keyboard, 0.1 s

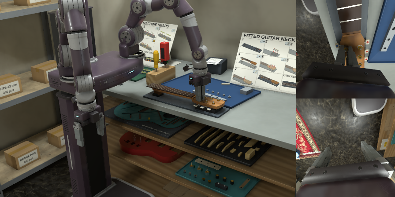R -253 681 1266, 0 100 0, 64 0 77, 94. L 217 702 1656, 1 100 -2, 86 0 51, 12. Base. Camera 767, -2 39 92, 100 5 0

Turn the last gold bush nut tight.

L> e13 x4
